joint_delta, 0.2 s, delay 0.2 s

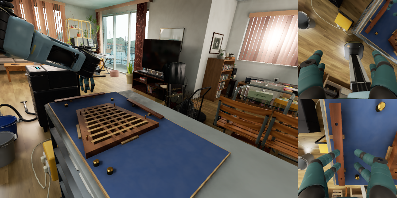R joints 68 17 -65 64 -116 96 -16, 572 -107 81, -1 1 -100, -55 -84 0, 32, tips 18 -24 131, 19 24 130, -19 24 131, -19 -24 131. L joints 119 47 -93 115 -65 98 -20, 386 145 308, 0 0 -100, 0 -100 0, 112, tips 19 66 131, 19 -66 131, -19 -66 131, -19 66 131. Torso joints 748. Base. Camera -172 -666 372, 91 21 -35, 25 -97 8

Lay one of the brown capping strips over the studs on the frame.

R528425486385486474472499t500500500i500500500m500500500r500501500 L500501500500501500500500 B500500500
